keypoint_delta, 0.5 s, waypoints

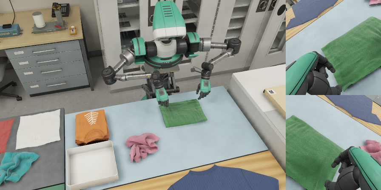R 148 1192 1096, 15 97 18, 27 14 -95, 20, tips 15 22 124, 15 72 125, 7 43 74, -10 40 66, -22 39 60. L 387 1196 1169, -20 97 12, -9 -14 99, 20, tips 15 -23 124, 15 -71 125, 6 -43 74, -10 -40 66, -21 -39 60. Base. Camera 2077, 0 71 70, 100 1 0

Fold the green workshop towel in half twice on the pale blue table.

R604482430454507474485502503t500500500i500499500m500500500r500500500l500500500 L488491503558505503511502503t500500500i500501500m500500499r500500500l501500499 B500500500
